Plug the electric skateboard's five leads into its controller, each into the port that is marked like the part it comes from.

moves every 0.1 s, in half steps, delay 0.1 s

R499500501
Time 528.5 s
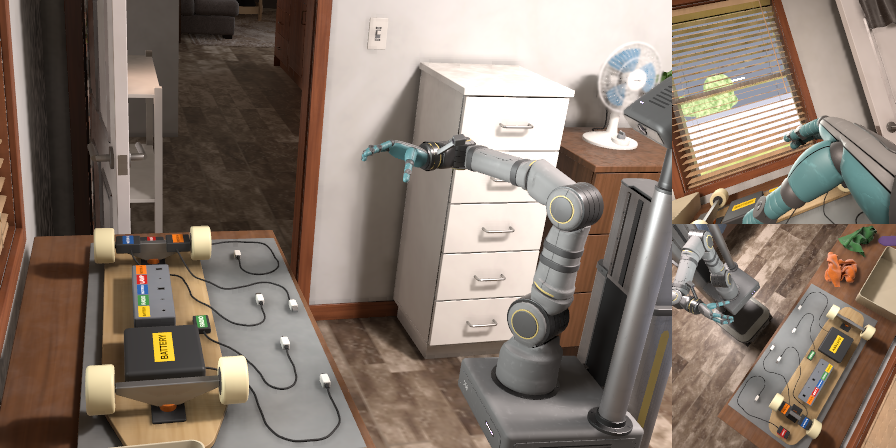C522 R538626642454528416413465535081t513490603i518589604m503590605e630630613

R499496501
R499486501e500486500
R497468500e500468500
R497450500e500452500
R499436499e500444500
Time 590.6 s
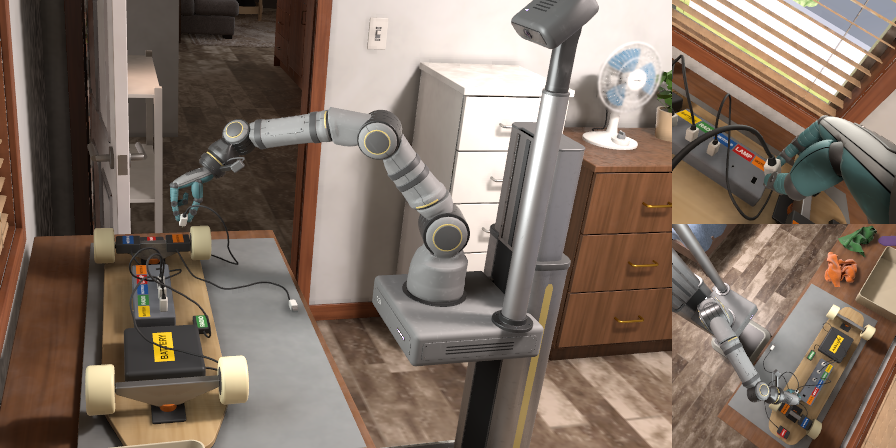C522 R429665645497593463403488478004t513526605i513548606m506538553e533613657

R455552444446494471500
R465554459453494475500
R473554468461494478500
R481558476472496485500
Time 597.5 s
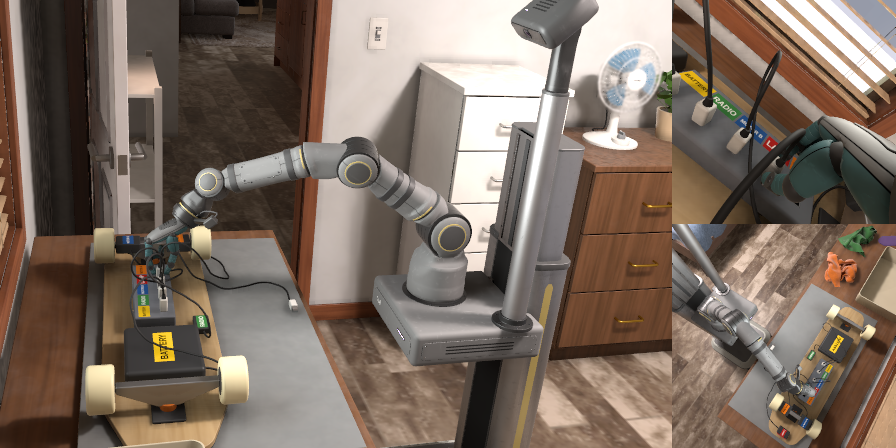C522 R421689631499599485403495476007t516525604i513552606m506538553e522626645

R510454508t498487501i500515500m500498504e516484494
R515448508t498491500i500509500m499500505
R528442510493500498500m499500505
R540438512485500495500t499499500
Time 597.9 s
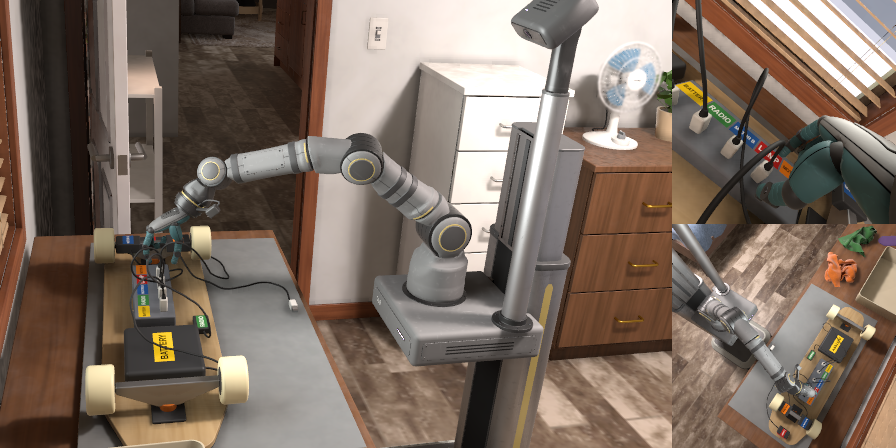C522 R422683632499599485403495476026t514512605i513566605m506536558e524623645

R557438515476500492500m500501502
R573446515471500492500t499500500
R591458514467500490500m500500501
R607470514462498488500
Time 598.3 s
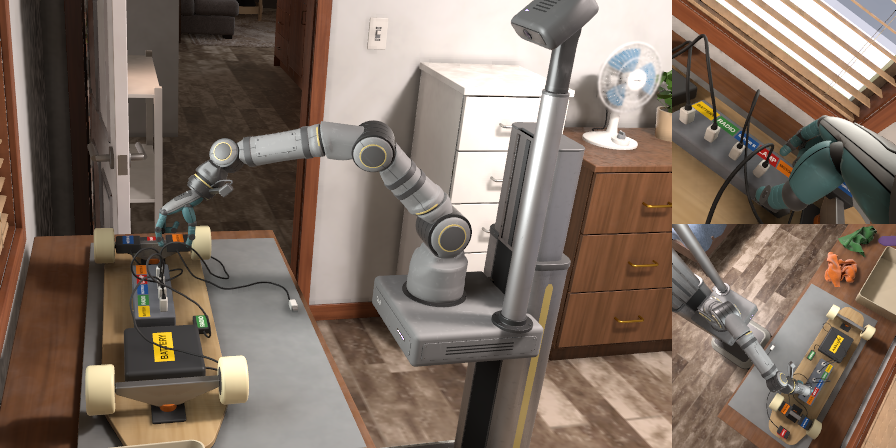C522 R430673633502597475403496477028t513511605i513567605m505537562e531616648

R621488514461498487500
R631504513461498487500
R641522512458498487500
R647538510457498485500
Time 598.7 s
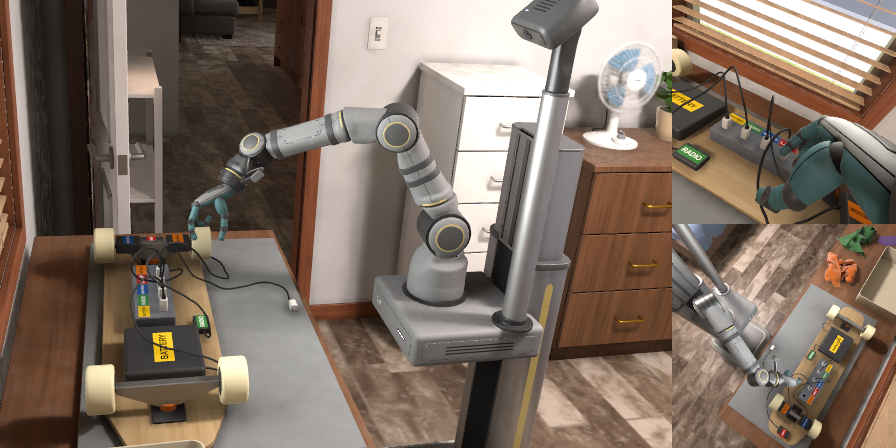C522 R448670635507589456403497477028t513511604i513567605m505536562e544606654

R650554510455498487500
R645568508454498485500
R633580506454498485500
R614588507455498487500
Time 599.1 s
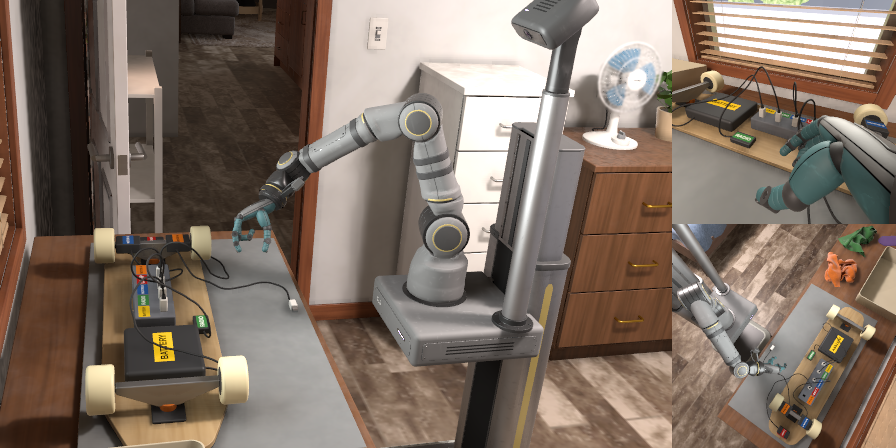C522 R472676636514576436403498477028t513511604i513567605m505536562e555602658

R589590506460498488500
R566586505465500488500
R542574505476500492500
R524560503
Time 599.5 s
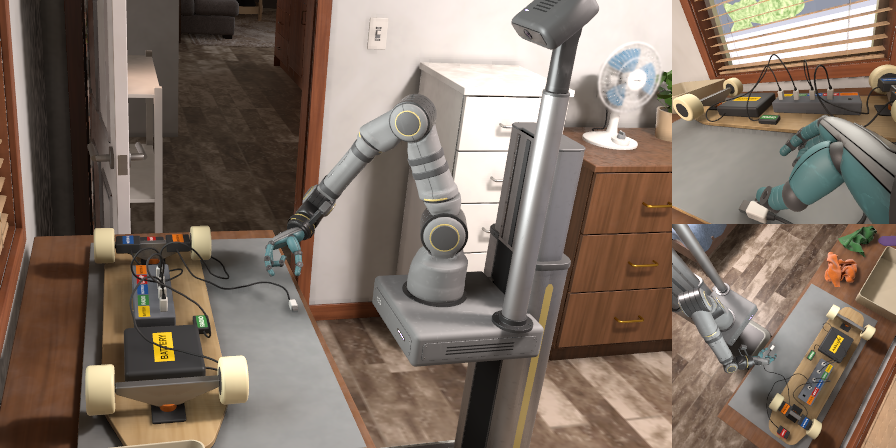C522 R489690636519558421403499476028t513511604i513567605m505536562e549604661

R511538501
hold
hold
R500502500
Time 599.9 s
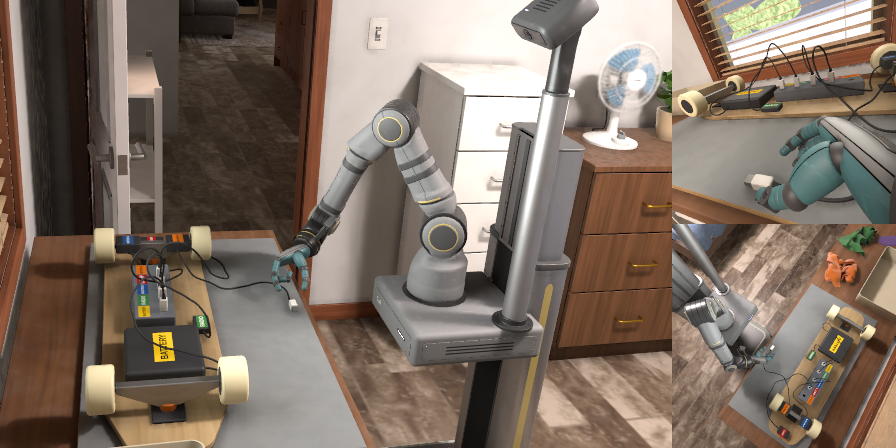C522 R492697636520553417403500476028t513511604i513567605m505536562e542608663

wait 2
R500506494t500505500i500495500
R502512487501498499500
R504520480t500505500i500495500
R505524479t500504500i500496500
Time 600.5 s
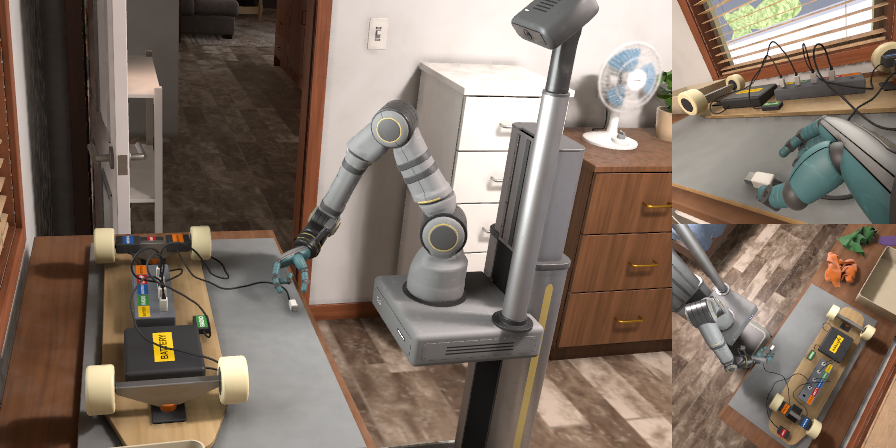C522 R492698636520553418403500476024t513514604i513564605m505536562e541608663

R505526479t500504500i500496500
R505522482t500504500i500496500
R502518485t500504500i500496500e485508489
R502512487t500504500i500496500
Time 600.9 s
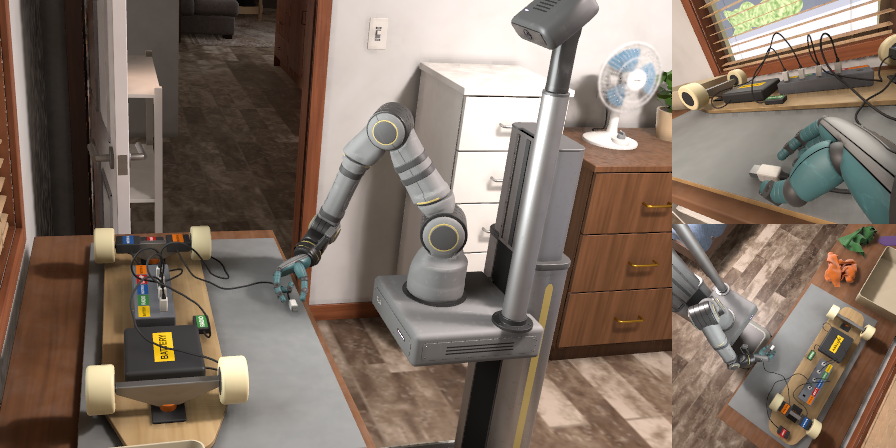C522 R493702632521553418403501475017t513518604i513560605m505536562e539610662

Rt500504500i500496500
R500504497t500504500i500496500
Rt500504500i500496500
Rt500504500i500496500
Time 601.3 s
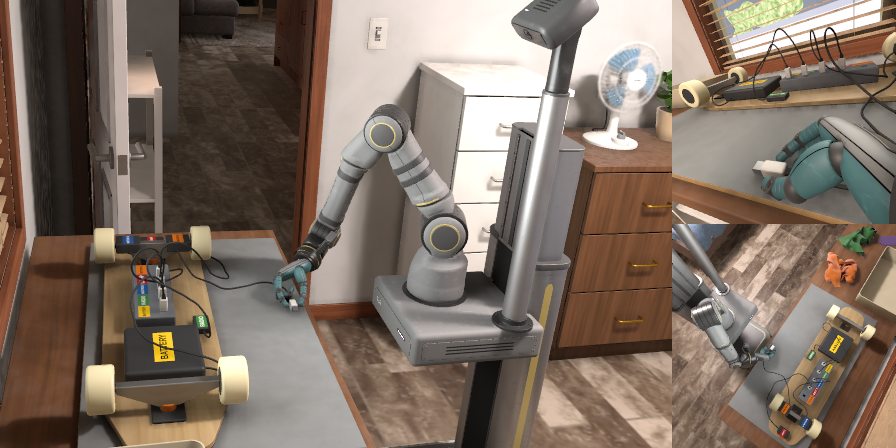C522 R494704631521553418403501475010t513523605i513555605m505536562e537610661

Rt500504500i500496500
Rt500504500i500495500
Rt500501500i500499500
Rt500504498i500495498m500500499
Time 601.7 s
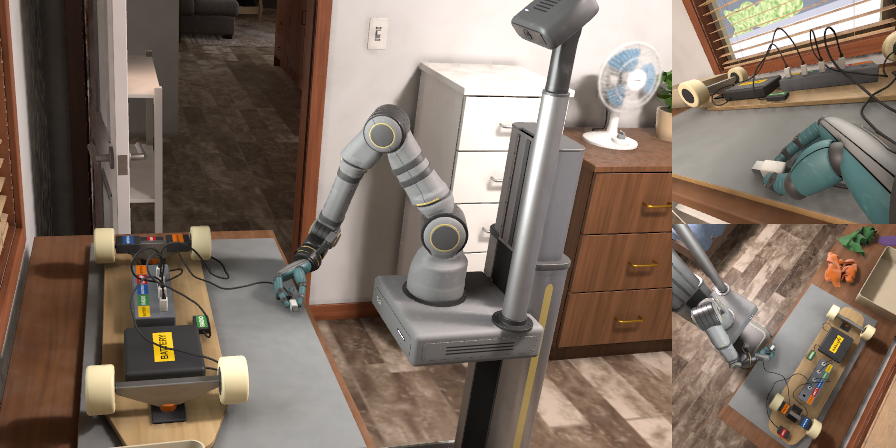C522 R493704631521553418403501475005t513526605i513551606m505536562e537610661

Rt500509497i501492497m500500497
Rt501511496i502490496
Rm500500497
Rm500500497
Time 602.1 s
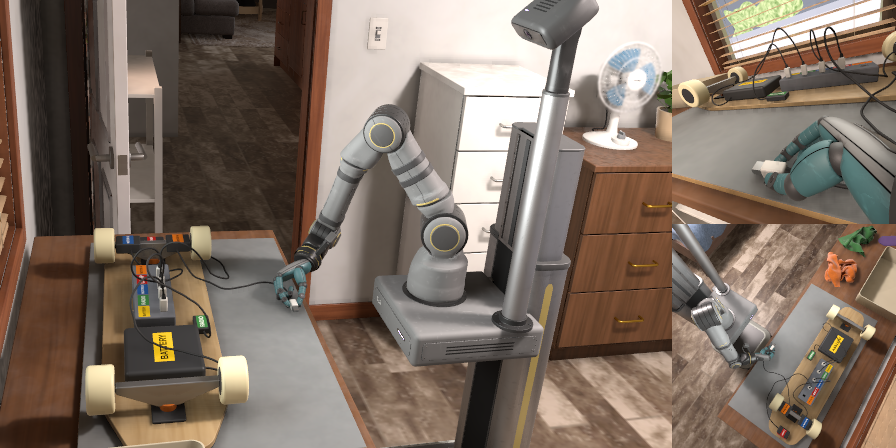C522 R493704631521553418403501475003t513527604i513550605m505536560e537610661

Rt501510497
Rm500500497
hold
hold
R499482501503500503500t502514496i502486495m500500498
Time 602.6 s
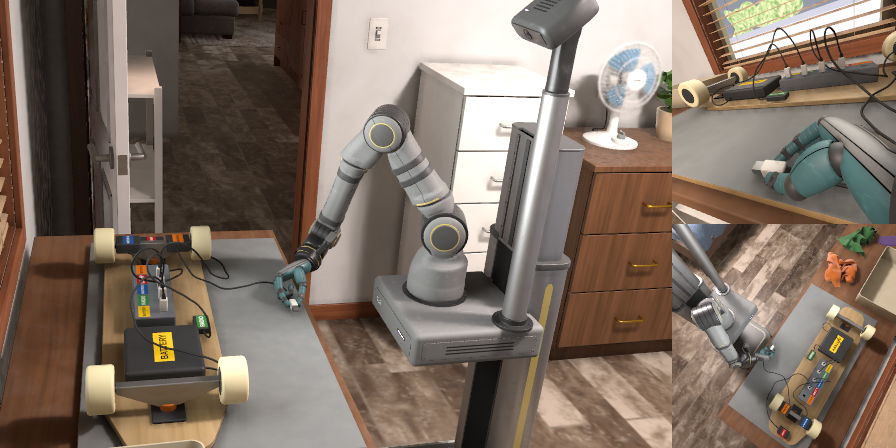C522 R493704631521553418403501475003t513528604i514550605m505537556e537610661

R497464500505502506500t502516495i502484494m500500498
R492446500515504513500
R486436499523506522500m500501498
R472424501534508529500t502516494
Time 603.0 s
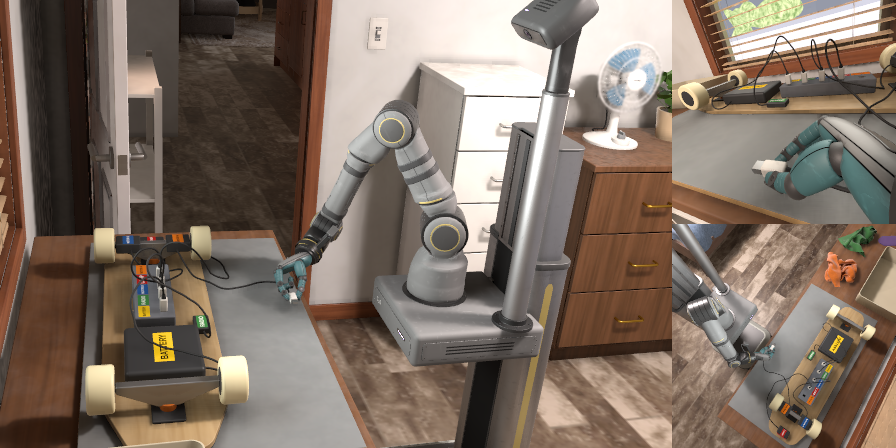C522 R493699631518558420403498477003t513528604i513550605m505537554e542607660

R457418504542510535500
R435414505551510538500
R415414507558510540500
R391420508561510537500
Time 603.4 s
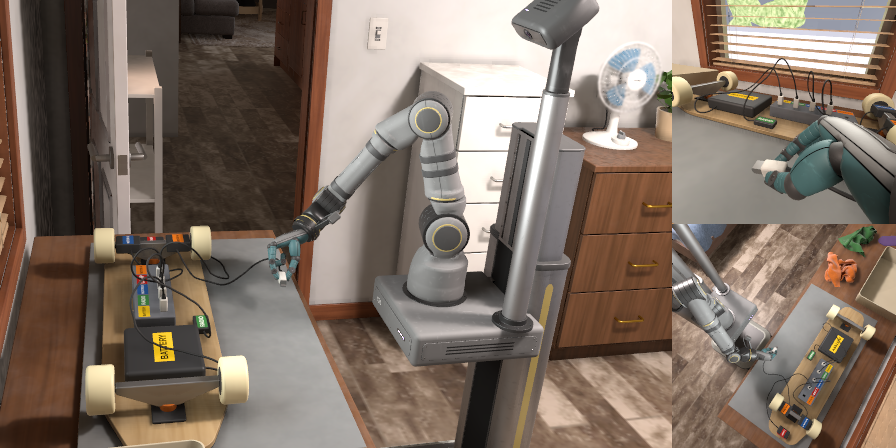C522 R485687632501577436403484479003t513528604i513550605m505538553e559600658

R374426510565510533500
R359440512568510527500
R349454513570510523500
R346468512571510519500
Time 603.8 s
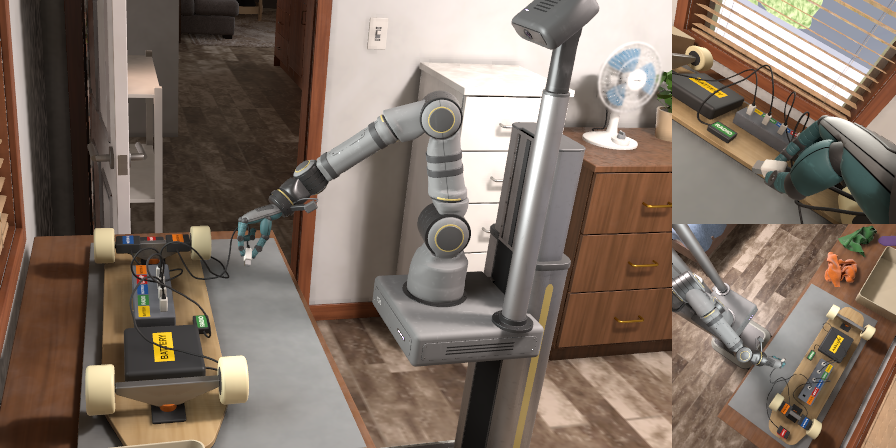C522 R465676634484593467406476476003t513528604i513550605m505538553e564599656

R345482511572510513500
R352494510570510506500
R361506508569510502500e397570378
R381514506568510498500e407584371
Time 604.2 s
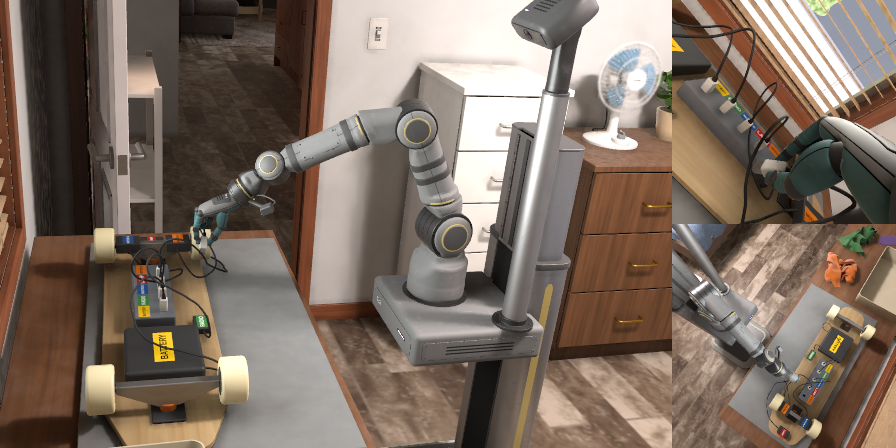C522 R441674637478597505406480472003t513528604i513550605m505538553e550604649

R401520504563510494500e416596381
R423524502557510491500
R440528503549510491500
R456534502539508492500
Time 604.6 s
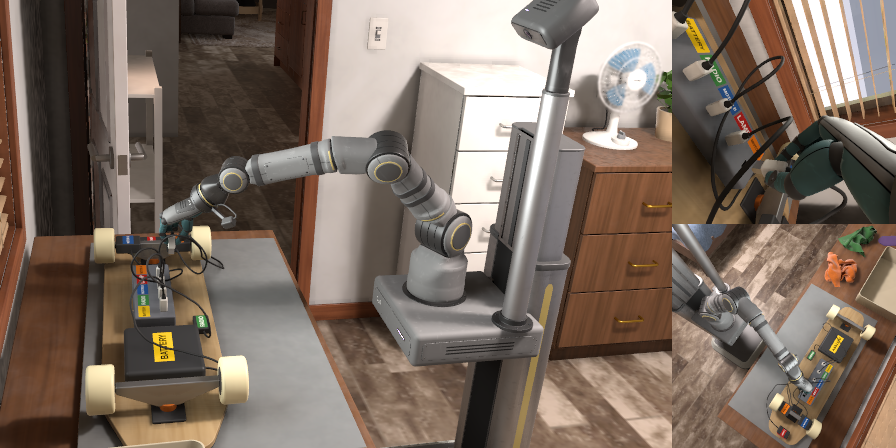C522 R425676639482591537404492473003t513528604i513550605m505538553e536617631

R464536503527506494500
R476538503
R483536505
R490526504
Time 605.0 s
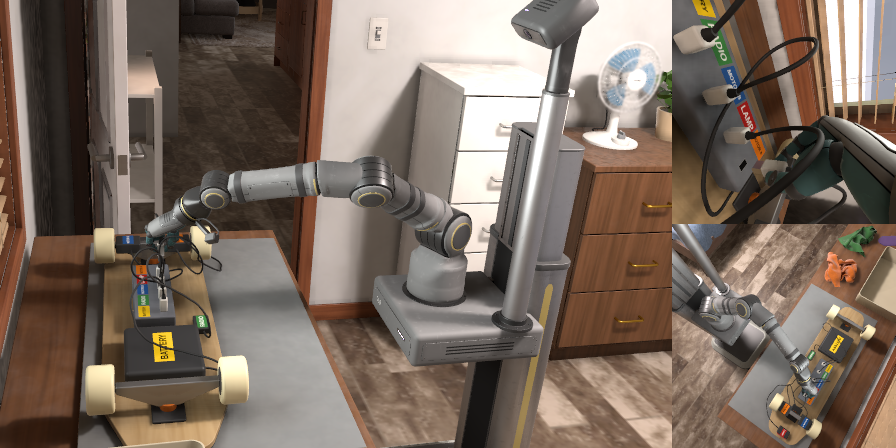C522 R419682639487585551403500475003t513528604i513550605m505538553e529629625

hold
R499504501500500500500
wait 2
R501502504501496501500
R503506506503492503500
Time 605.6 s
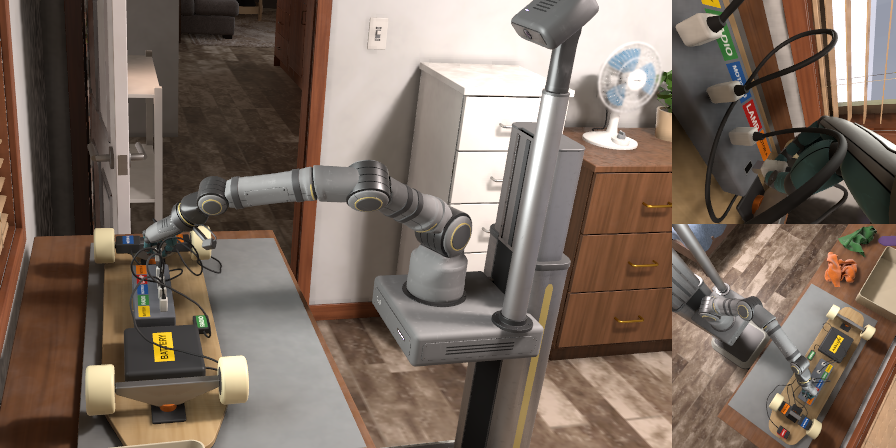C522 R419684640487585551403500475003t513528604i513550605m505538553e527631625

R503510506t500515494i503483493
R501512504
R500512503
R500512503
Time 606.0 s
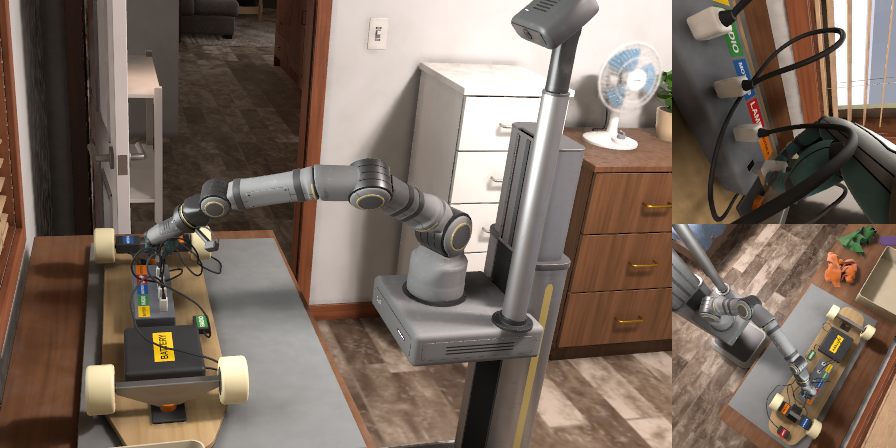C522 R419686640484584552404499472003t513528604i513550605m505538553e528630625

R500512500
R500512500
R500510500
Rt503515495
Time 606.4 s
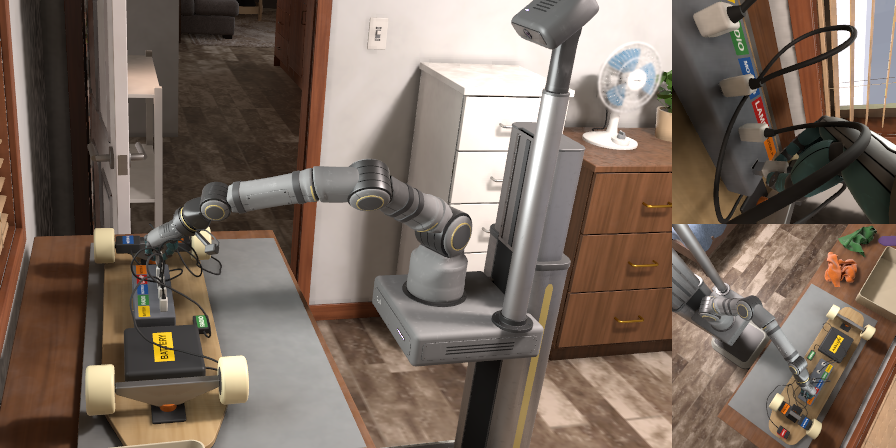C522 R419687640483584552404498472003t511528603i513550605m505538553e528631624

hold
hold
hold
R500500503
R501494501t505515495
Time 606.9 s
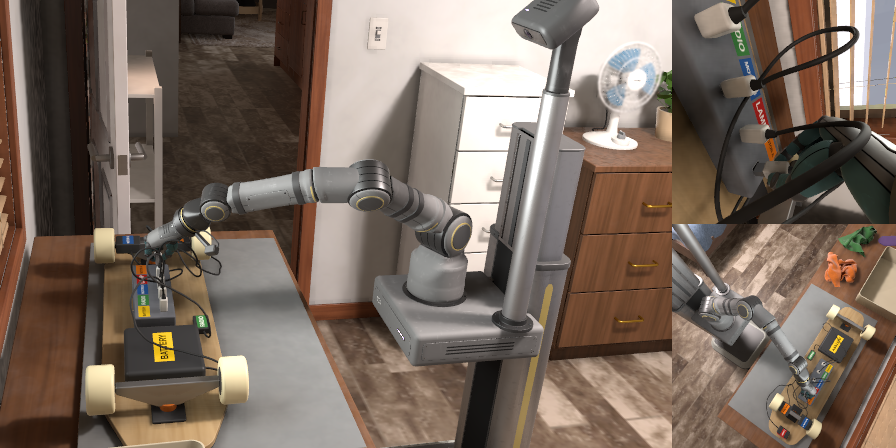C522 R419687640483584552404498472003t510529603i513550605m505538553e528631624

R501490501
R500486500
R499488501
hold
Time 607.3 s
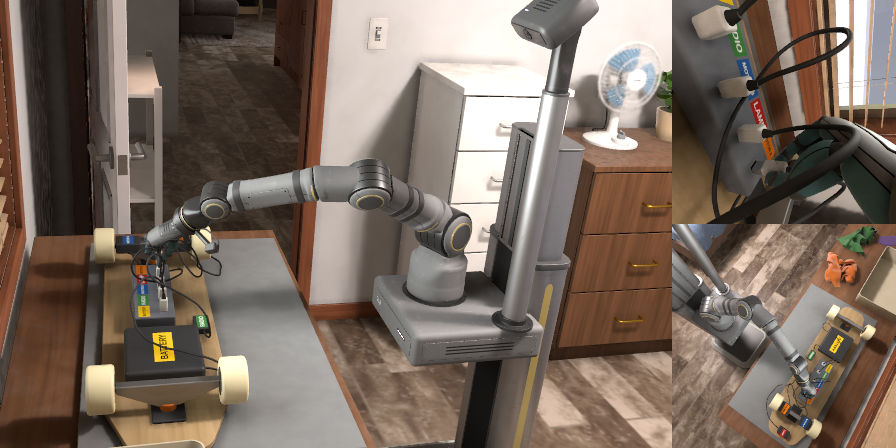C522 R419686640484584552404499472003t513528604i513550605m505538553e528630625

hold
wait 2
R500500503499498501500
R500504503
R500508503
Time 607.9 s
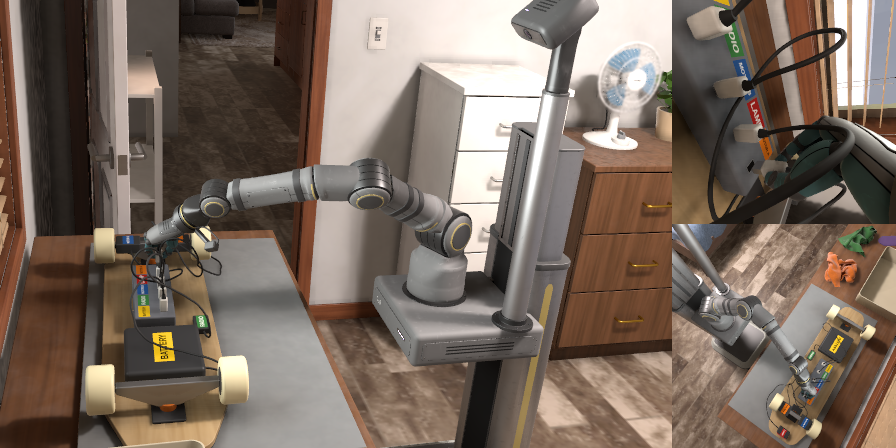C522 R419685640484584552404499472003t513528604i513550605m505538553e528630625

R500510500
R500510500
R500510500
R501510501
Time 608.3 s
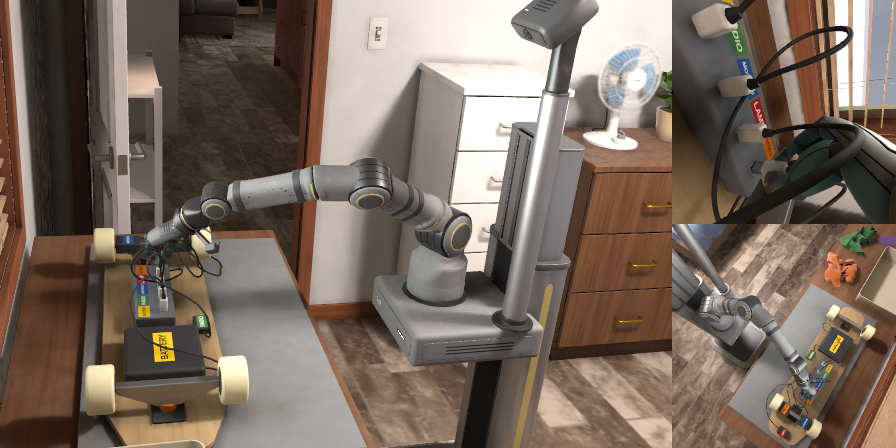C522 R419687640483584551404498471003t513528604i513550605m505538553e528630625

hold
hold
hold
R498508504492500497500t502515495i503485494
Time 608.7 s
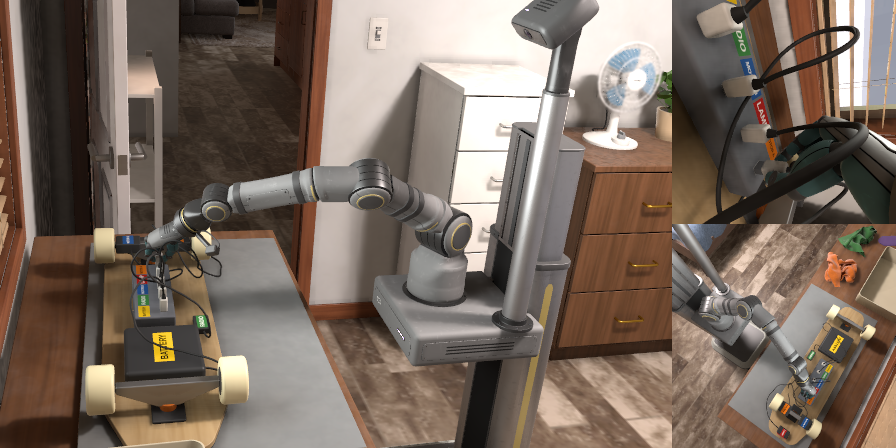C522 R419688640482584551404498471003t513528604i513550605m505538553e528630625

R498510504485500495500t502513496i503486495
R498512507473500492500t502512496i502487495
R498512507465498488500t502511497i501488496
R498510507461498487500t502510497
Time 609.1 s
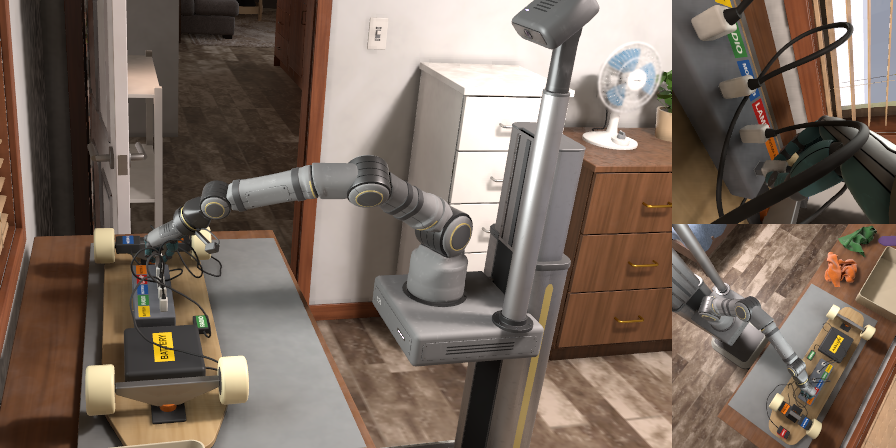C522 R419688640484587546404497471003t513528604i514550605m505538553e527629627

R497506508458498487500i502489496
R497506508458500487500
R497504508460500488500t501510497i502490496
R500504506469498490500
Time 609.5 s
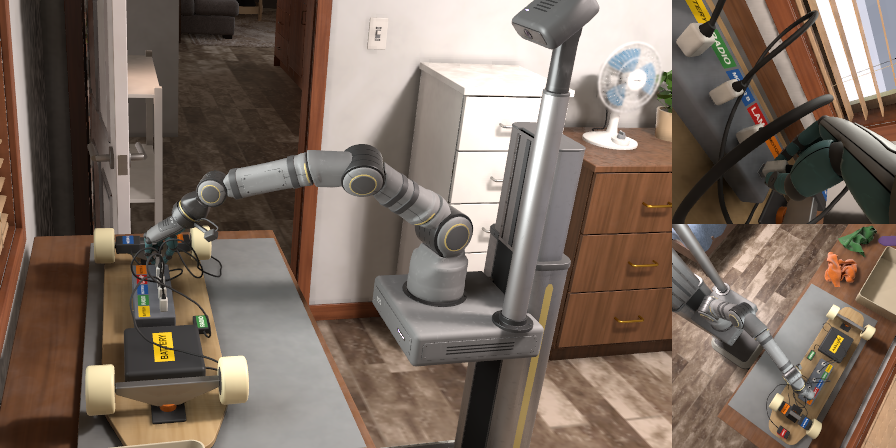C522 R418689641490596526404498471003t513528604i513550605m505538553e524627637

R500504503
Ri501490497
hold
hold
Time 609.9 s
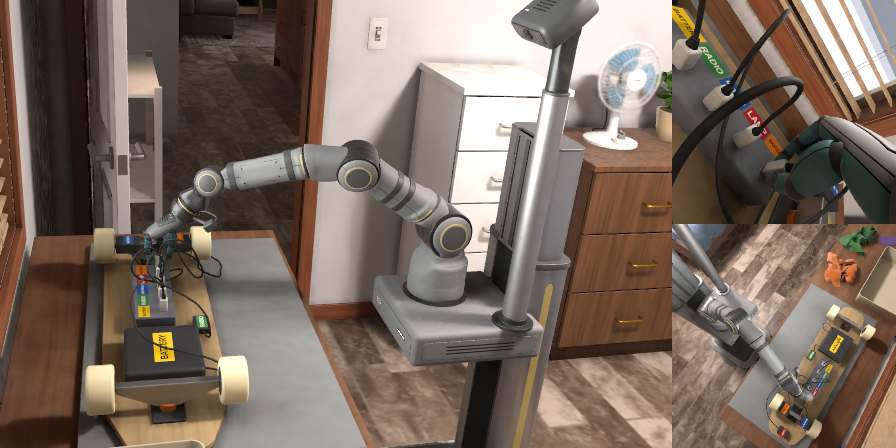C522 R418689641494599514404498471004t512528604i513551605m505538552e522627643

hold
Rt502513496i503486495m500500501
R500508500t503524490i505475488
R501514501499500501500t505534481i507466479
R503520500498500504500t505534480i507466478
R504526502497500506500
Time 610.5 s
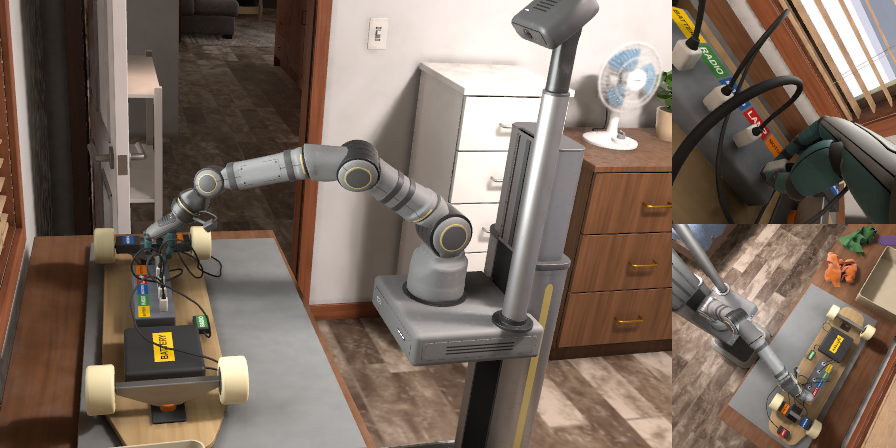C522 R418689641493599513404497471002t512529603i513550605m505538553e522627643

R504532502498500507500i508466478
R503538500497500506500t506534481i508465478
R501540501498500504500
R501538501
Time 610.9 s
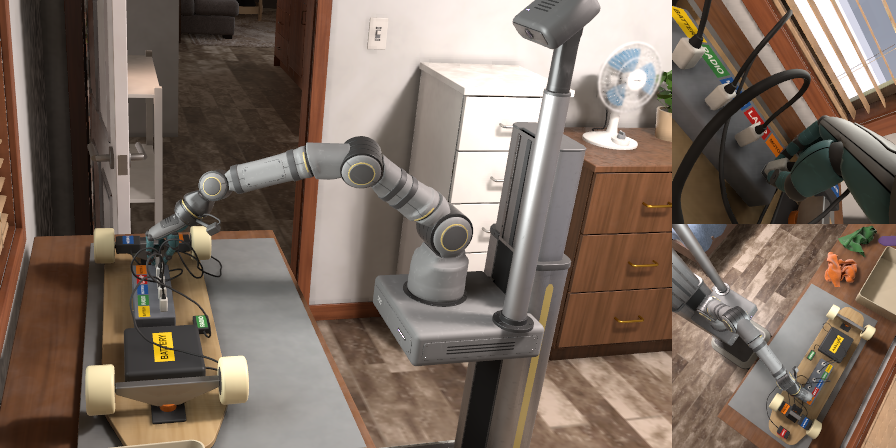C522 R419690641488599512405492471001t512530603i513550605m505538553e523625643

R500532503
hold
R500530503
R500522503
R500514503
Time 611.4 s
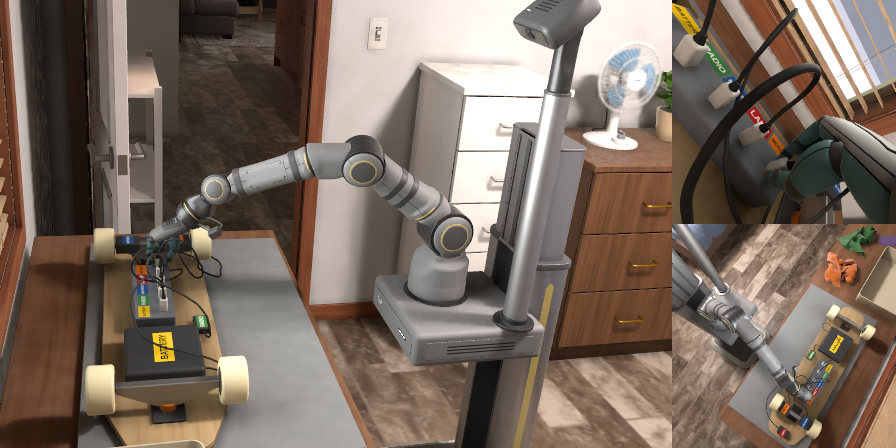C522 R419691641486598512405490471001t512530603i513550605m505538553e524624643

R499506501
R499500501
R499496501499500499500
R500494503
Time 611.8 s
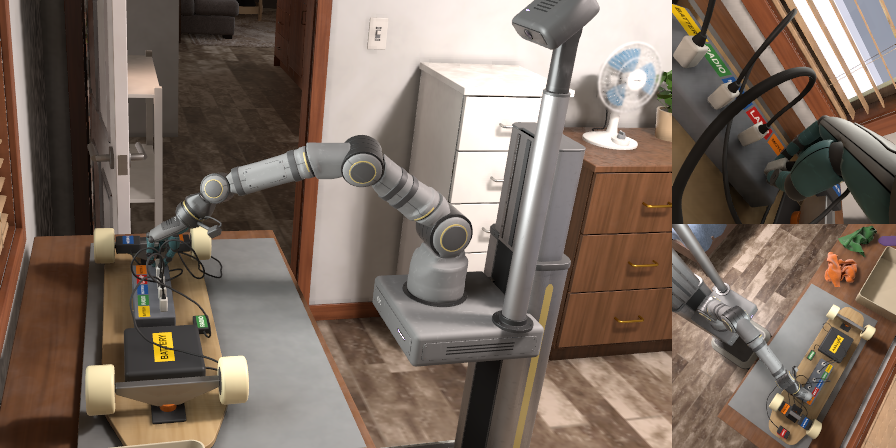C522 R419691641487598512405491471002t512530603i513550605m505538553e524624643

hold
hold
hold
R499500501t505531483i507468481
R500502500500500500500t502513495i503485494m500500502
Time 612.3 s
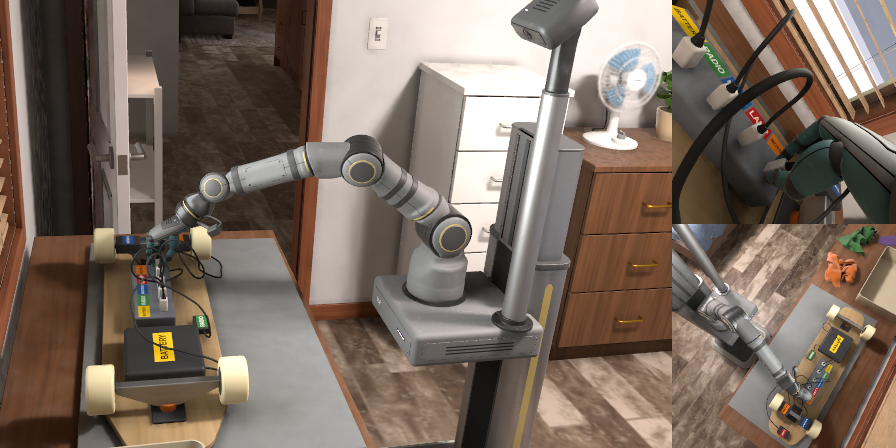C522 R419690641488599512405492471002t513530603i513550605m505538553e524624643

Rt500490501i500508500m500499506
R500500500t500482501i499517500m500499508
R500494500500500500500t500480501i499519500m500500508
R501488501t500486500i499513500m500501507
R503480500t500495500i500504500m500501506
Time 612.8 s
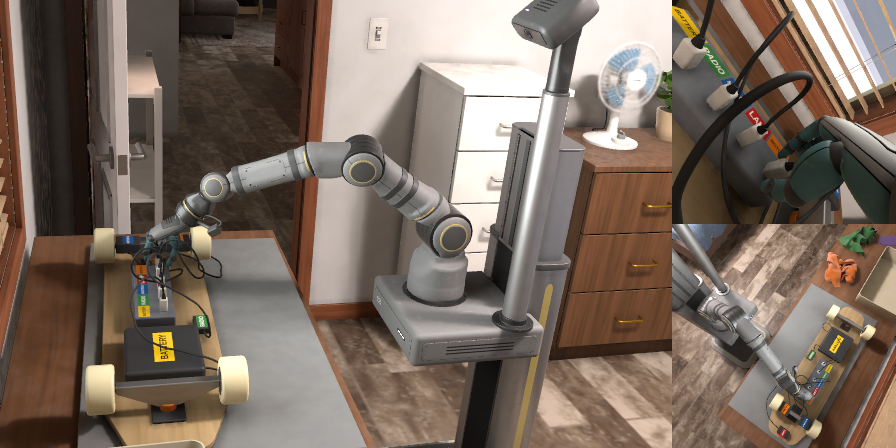C522 R419690641487598512405491471022t513516605i513564605m505536559e524624643

R504470499i500499500
R507460499t500501500
R509452498
R514444498499500501500m500500499
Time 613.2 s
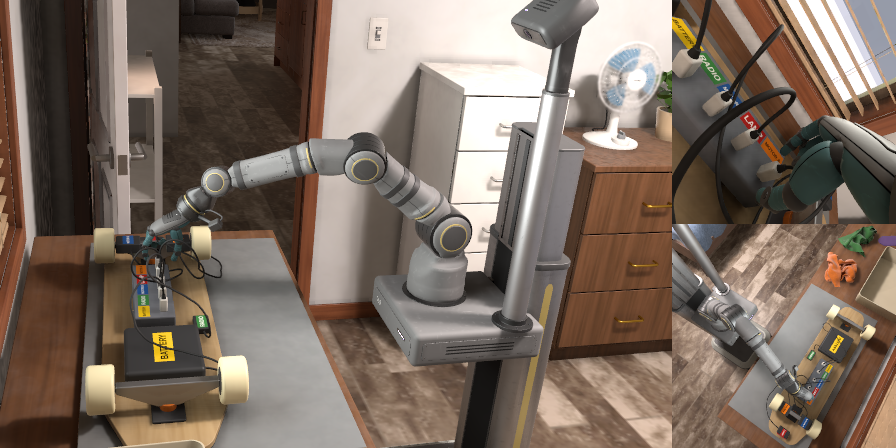C522 R420686641487598512405491471029t512510604i513568605m505537565e526622643

R518436499497500506500m500500498
R525430504494500508500
R534424507491500511500
R545420511490500512500m500500499
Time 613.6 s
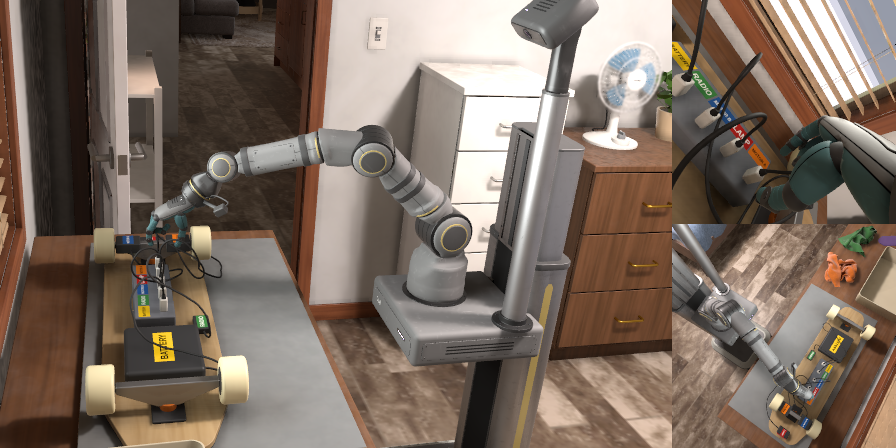C522 R422676640485598511405489471029t512511604i513568605m505537563e530617643

R556420517488500516500
R568428522486500518500
R578438526486500521500
R575456526488500519500
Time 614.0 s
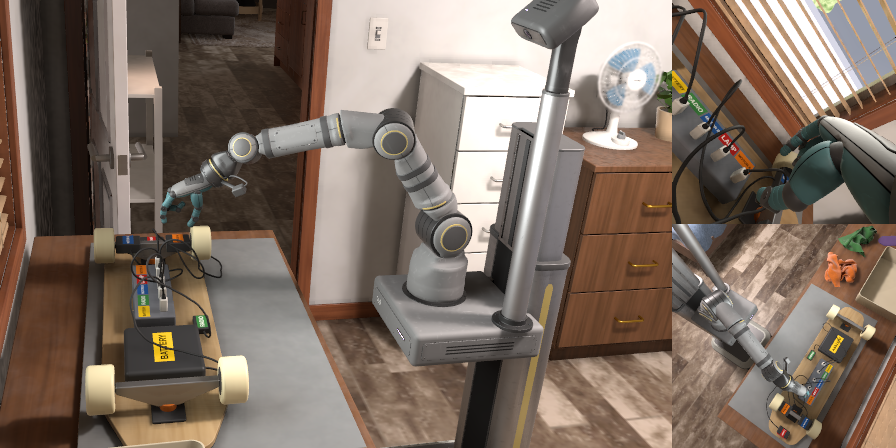C522 R430664642477597505406479472029t512511604i513568605m505537563e541608648

R566474522489500515500
R542490513
hold
R506500503
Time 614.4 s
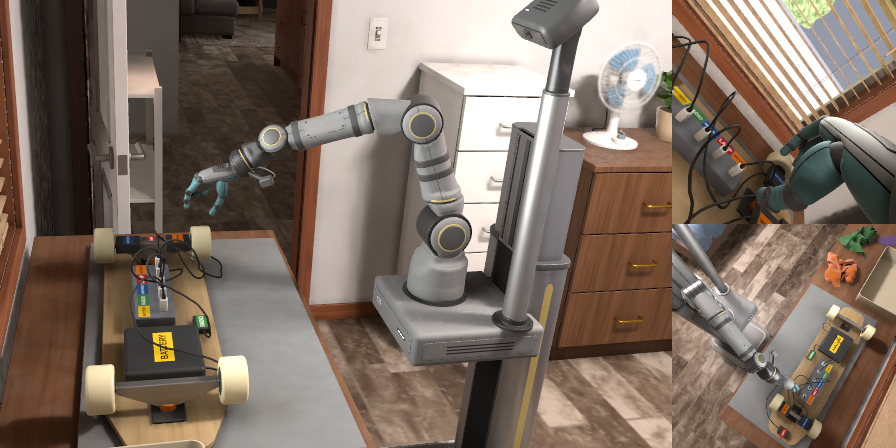C522 R441658646468595498409468474029t512511604i513568605m505537562e554602654

R501500501500500500500
hold
hold
hold
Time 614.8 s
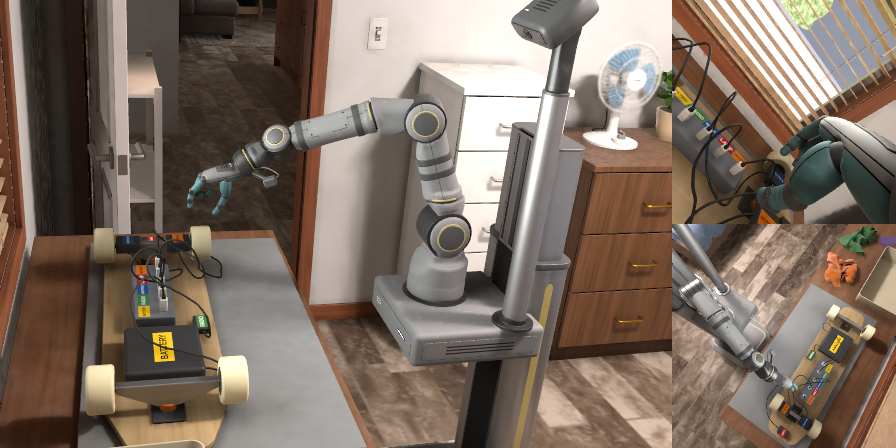C522 R442658646467594498409468474029t512511604i513568605m505537562e556601654

hold
hold
hold
hold
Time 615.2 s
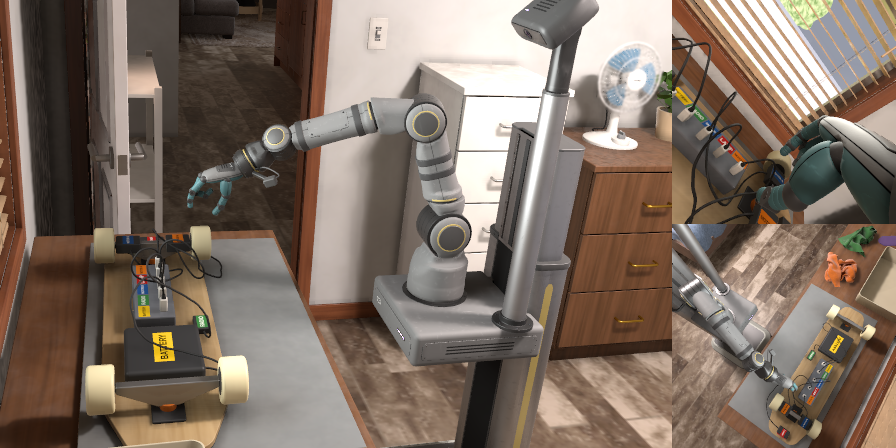C522 R442658646467594498409468474029t512511604i513568605m505537562e556601654

hold
hold
hold
hold
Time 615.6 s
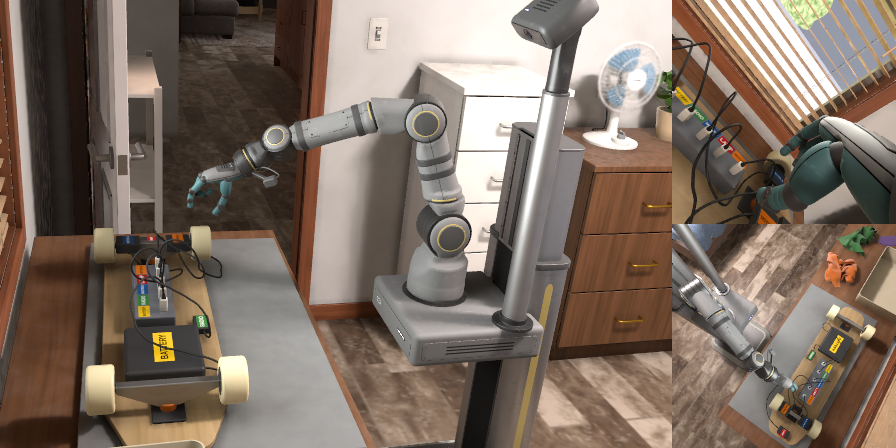C522 R442658646467594498409468474029t512511604i513568605m505537562e556601654

done
